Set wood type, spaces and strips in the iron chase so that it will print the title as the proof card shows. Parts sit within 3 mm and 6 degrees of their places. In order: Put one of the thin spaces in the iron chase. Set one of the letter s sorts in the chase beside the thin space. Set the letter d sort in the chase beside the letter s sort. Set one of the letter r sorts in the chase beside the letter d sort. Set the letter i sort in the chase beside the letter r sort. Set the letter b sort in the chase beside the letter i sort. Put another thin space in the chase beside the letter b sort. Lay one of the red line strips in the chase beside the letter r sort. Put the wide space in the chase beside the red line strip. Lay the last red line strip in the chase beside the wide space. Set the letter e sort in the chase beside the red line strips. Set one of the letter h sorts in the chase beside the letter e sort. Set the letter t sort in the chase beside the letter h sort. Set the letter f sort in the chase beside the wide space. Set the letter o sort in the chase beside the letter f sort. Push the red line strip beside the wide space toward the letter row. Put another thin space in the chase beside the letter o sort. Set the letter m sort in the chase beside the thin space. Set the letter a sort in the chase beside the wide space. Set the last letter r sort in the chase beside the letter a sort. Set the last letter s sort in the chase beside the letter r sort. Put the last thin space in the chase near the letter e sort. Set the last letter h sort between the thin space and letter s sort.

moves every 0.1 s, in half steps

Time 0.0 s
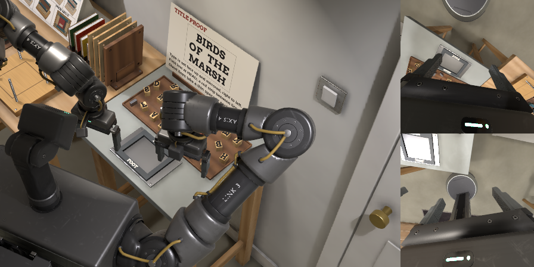C552 R494801456500600500591500459110e549726426 L435822491500600500409500541110e382729515

hold
R500496500 L500496500
R500484500e500484500 L500484500e500484500
R500466500e500466500 L500466500e500466500
R500450498e500452500 L500450498e500452500
R500442498e499448496 L500442498e495446497
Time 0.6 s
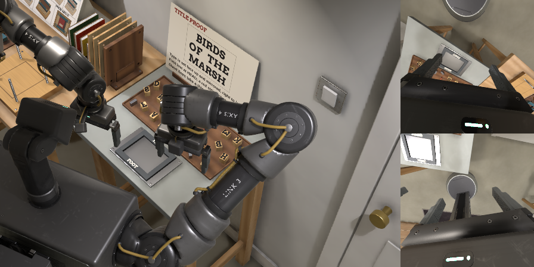C552 R494795456500600500591500459110e549720425 L435816491500600500409500541110e382724515

R500446500e499450496 L500446500e497450496
R498450500e498452498 L500450500e498452498
R500458500e500456502 L500458500e500458502
R500456500e500454500 L500456500e500454500
R500456500e500456502 L500456500e500456500
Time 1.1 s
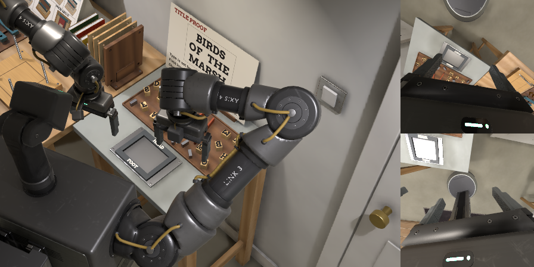C552 R494782456500600500591500459110e549709425 L435803491500600500409500541110e382712515

R500456500e500456502 L500456500e500456500
R500466500e501460506 L500466498e505462505
R500482500e501474506 L498482500e505478505
hold
hold
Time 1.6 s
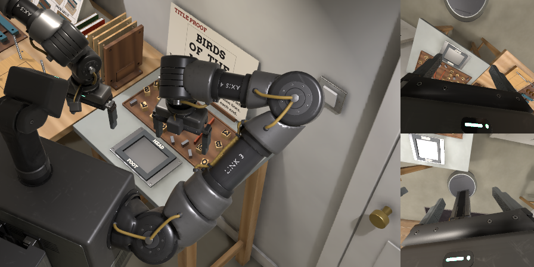C552 R494776456500600500591500459110e549701426 L435797491500600500409500541110e382704516

hold
hold
L500498498
B500500498
B500500490
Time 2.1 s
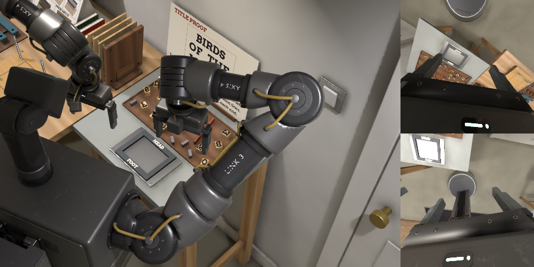C552 R494776456500600500591500459110e549701425 L435797491500600500409500541110e382704516

R500500500 B500500477
R502500498 B500500462
L506500497 B500500450
B500500439
B500500432
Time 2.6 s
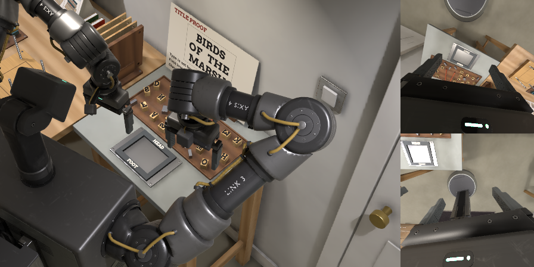C552 R502776444500600500584500446110e552701406 L449797488500600500416500554110e400704520

R502500498 B500500425
B500500422
B500500421
B500500426
L500498498 B500500430
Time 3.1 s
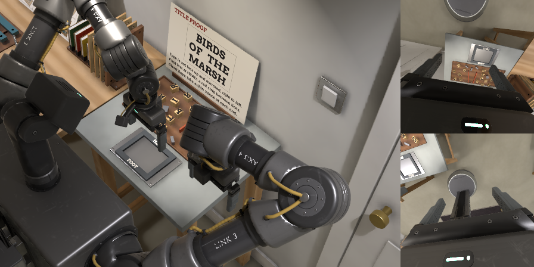C552 R512776419500600500566500425110e550701369 L473797476500600500434500575110e435704520

B500500436
B500500446
B500500459
L498500502 B500500473
R497498505 B500500486
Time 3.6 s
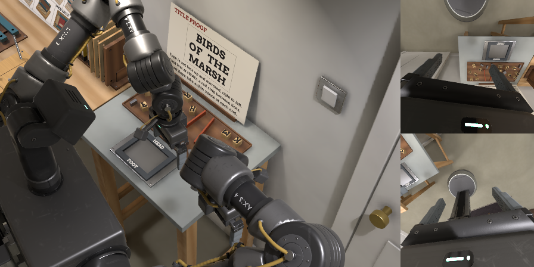C552 R515776402500600500553500415110e543701346 L486797465500600500447500585110e456704515

L497500505
hold
hold
R500500500
hold
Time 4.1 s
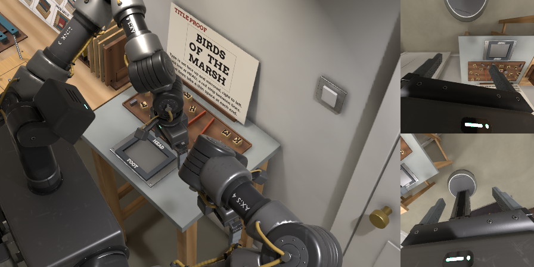C552 R515776402500600500551500414110e543701345 L486797465500600500449500586110e457704515

hold
hold
hold
L499506506500496500460
L501514516500488500460
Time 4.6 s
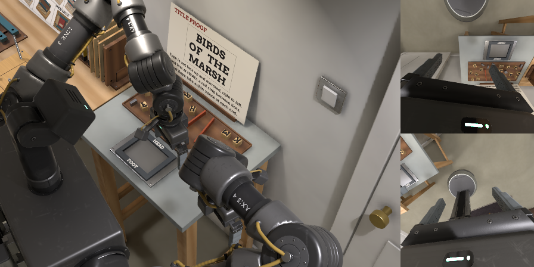C552 R515776402500600500551500414110e543701346 L486797465500600500448500585110e457705515

L505538540500468500460
L510562565500448500460
L510582588500434500460
L512590598500428500460
L510592600500426500473
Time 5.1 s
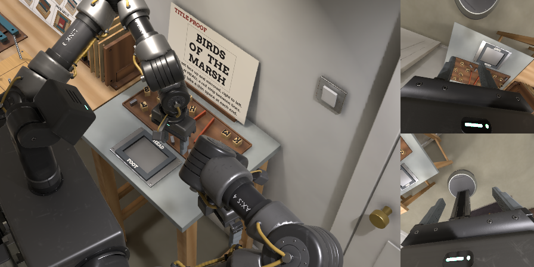C552 R515776402500600500551500414110e543701345 L489812481500600500417500556046e456718527

L512592598500424500500e477574555
L512592598502422500500e474570549
L513592597502422498500
L512590598502424498500
L512590599502426498500
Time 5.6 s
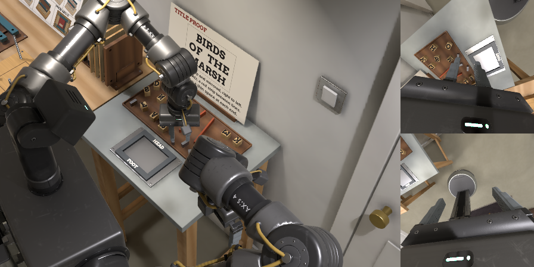C552 R515776402500600500551500414110e543701345 L492835505500600500400500493033e450737539

L512592598500426500500
L511592596500426500500
L511584581502436500500
L511574559502452498500
L506560533502474498500
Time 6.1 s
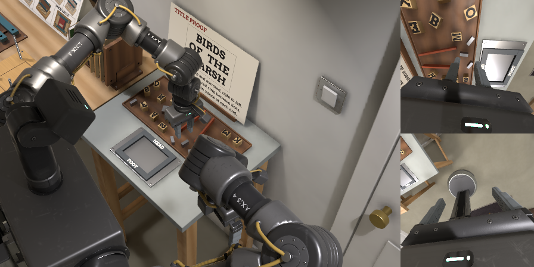C552 R515776402500600500551500414110e543701345 L494857526499600500419499441033e446754543

L504548513
L502528502
L502514498
hold
hold
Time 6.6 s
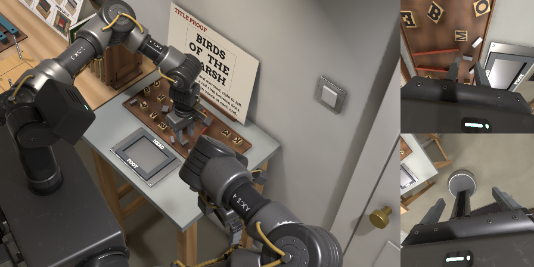C552 R515776402500600500551500414110e543701345 L494864528500600500422500438033e447759543

L500500500500498500500
hold
hold
L502508500
L502518500
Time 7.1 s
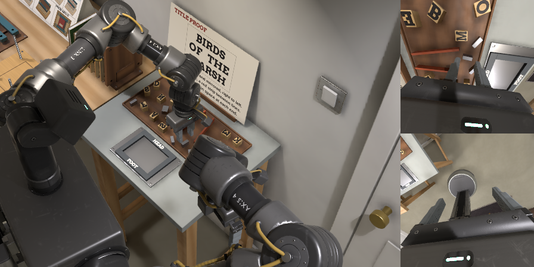C552 R515776402500600500551500414110e543701346 L494864528500600500422500437033e447759543

L500532500500498500500
L500536500e505520495
L498530498e507512495
L500514500e506508497
L502504500e502500498
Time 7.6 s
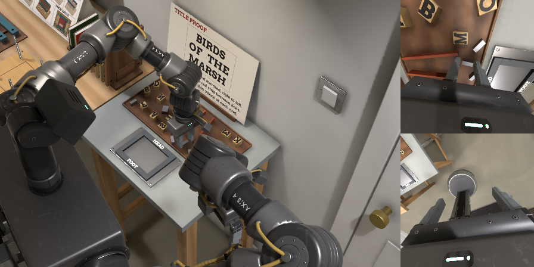C552 R515775402500600500551500414110e543701345 L494871528500600500423500437033e448763542

Le498504500
hold
L498502500500500500467
L500498500
hold
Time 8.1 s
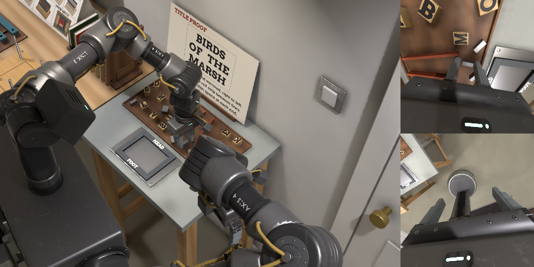C552 R515776402500600500551500414110e543701345 L495871528500600500423500437026e448764542

hold
hold
hold
L500496500
L500492500
L500478500
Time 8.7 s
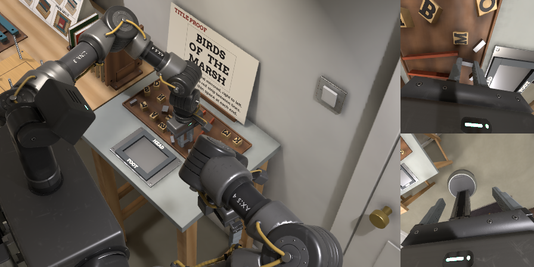C552 R515776402500600500551500414110e543701345 L494870528500600500423500437025e448763542

L500466500
L496456501
L484456501
L454468504500496500500
L422482508500494500500
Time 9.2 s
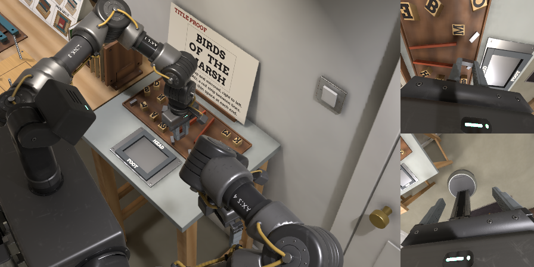C552 R515776402500600500551500414110e543701345 L489861528500600500424500436025e443757545

L396494511500492500500
L386498510498492500500
L386502508498492500500e394512531
L396502509500492502500
L426508505
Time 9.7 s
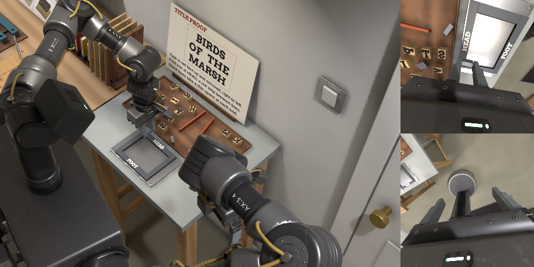C552 R515776402500600500551500414110e543701345 L462861531500600500428500431025e419758554

L458512504
L484512501
hold
hold
hold
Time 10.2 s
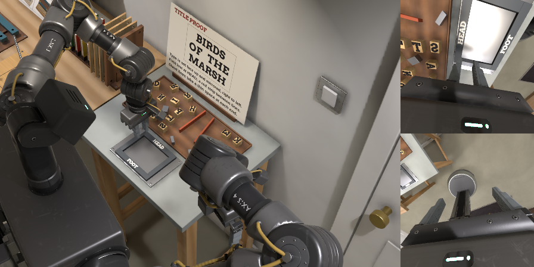C552 R515776402500600500551500414110e543701345 L459863531500600500428500430025e415759554

L500500500
hold
hold
L500510500
L500522498
L500532498
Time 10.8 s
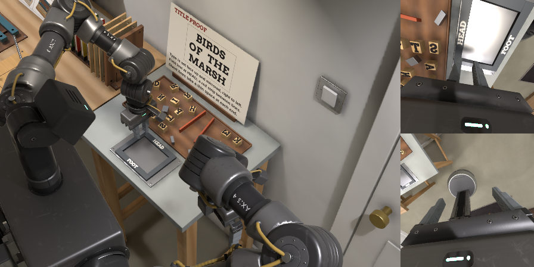C552 R515776402500600500551500414110e543701346 L459865531500600500428500430025e415761554

L500532502500500498500
L499524506
L500512510
L499506508
L501502504500500500510
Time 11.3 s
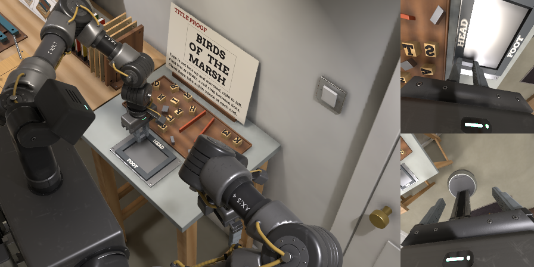C552 R515776402500600500551500414110e543701345 L459870532500600499428500430025e415764554

L500502502500500500506
hold
hold
hold
hold
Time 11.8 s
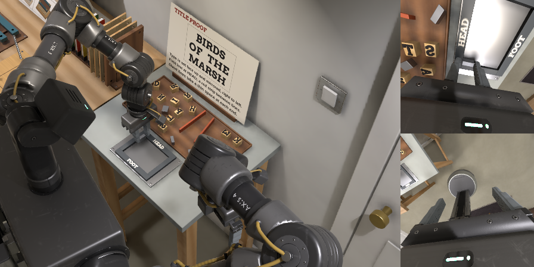C552 R515776402500600500551500414110e543701346 L459870532500600499428500430031e415764554

hold
hold
L500496500
L500490498
L500476498
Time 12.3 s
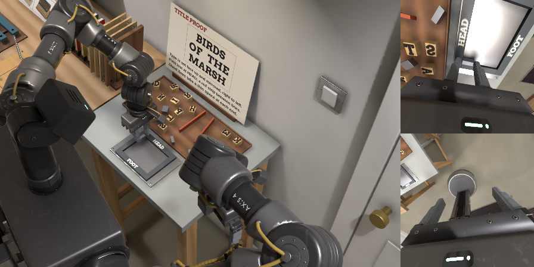C552 R515776402500600500551500414110e543701346 L459869532500600499428500430031e415763554

L499462504500496500500
L501460530500482500500
L500468559500466500503
L501484595500448502500
L504494621500432502500
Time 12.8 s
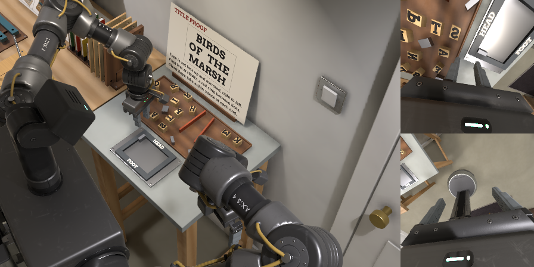C552 R515776402500600500551500414110e543701345 L459862542500600500444500417033e410759555

L504500637500422500500
L505500639500422500500e508500499
L504500635502424500500
L506500625502430500500
L503508593502448500500
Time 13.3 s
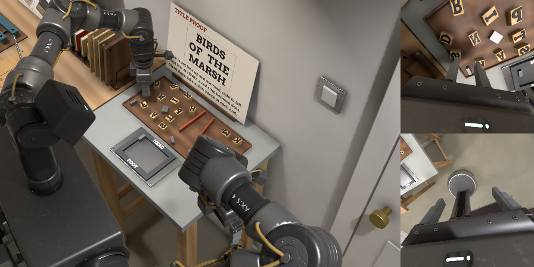C552 R515776402500600500551500414110e543701345 L461862575500600499506499400034e412761555

L502512558502468500500
L501512526502486502500
L501508508
hold
hold
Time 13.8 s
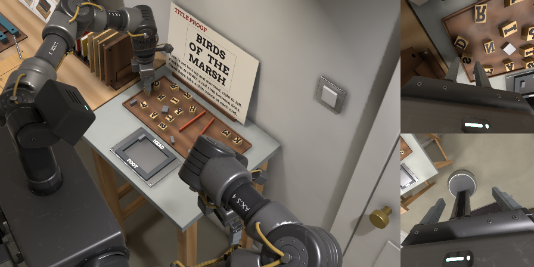C552 R515776402500600500551500414110e543701345 L461864583500600500520500402034e417763554

L500500500500500500500
hold
hold
L498508500
L498518500
